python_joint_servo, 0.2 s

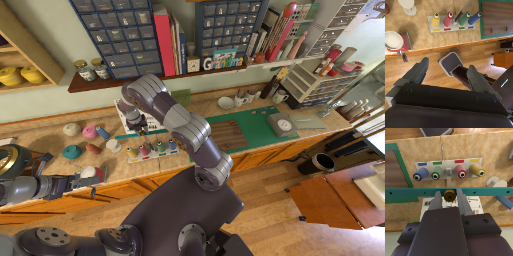R joints -16 38 15 84 0 43 -146, 500 -63 286, 0 0 -100, 31 95 0, 38. L joints 25 15 -1 131 38 45 82, 360 224 385, 13 -42 -90, -69 -69 22, 94. Torso joints 985. Base. Head -38 56. Camera -1 -43 934, 44 -35 -83, -62 -79 0
right.servo_j([-0.275, 0.665, 0.265, 1.461, 0.007, 0.752, -2.552])
right.gripper.move(0.038)
left.servo_j([0.440, 0.270, -0.012, 2.284, 0.656, 0.783, 1.439])
left.gripper.move(0.094)
torso.move(0.985)
base.move(0.000, 0.000, 0.000)
head.move(-0.667, 0.978)

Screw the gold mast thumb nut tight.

right.servo_j([-0.277, 0.667, 0.265, 1.460, 0.005, 0.756, -2.550])
